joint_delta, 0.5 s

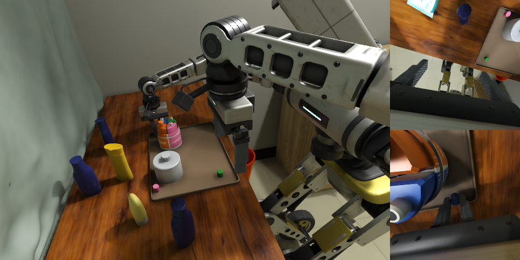R joints 102 50 -110 67 -79 83 -73, 532 -386 28, -1 0 -100, 100 -4 -1, 19. L joints 142 28 -110 91 -45 97 -122, 387 115 282, 0 0 -100, 0 -100 0, 110. Torso joints 229. Base. Camera 505 464 585, -12 -81 -57, -97 22 -11

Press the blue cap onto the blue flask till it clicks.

R585488495490528579700490 L500501500501500499500500 B500500500
